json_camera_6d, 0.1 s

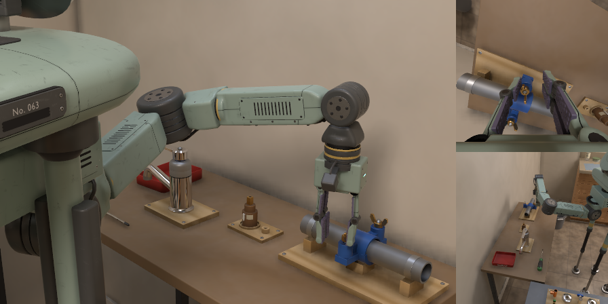R 201 149 1189, 0 95 33, -91 -14 40, 40. Base. Camera 1413, 0 -95 -32
{"arm": {"position": [0.201, 0.149, 1.189], "rotation": [-0.425, 0.293, -0.856, -0.905, -0.143, 0.400], "gripper": 0.040}, "base": [0.000, 0.000, 0.000]}

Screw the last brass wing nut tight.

{"arm": {"position": [0.182, 0.147, 1.194], "rotation": [-0.361, 0.302, -0.882, -0.933, -0.122, 0.340], "gripper": 0.040}, "base": [0.000, 0.000, 0.000]}
